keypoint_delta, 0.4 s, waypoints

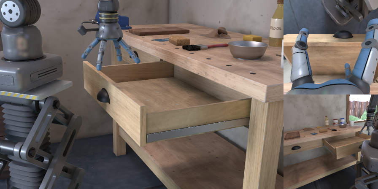R -101 236 1110, 0 100 1, 37 -1 93, 126, tips 0 -73 123, 96 0 109, 0 72 124, -96 0 108. Camera 1132, 0 30 96, 100 0 0

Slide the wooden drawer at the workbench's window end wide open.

done
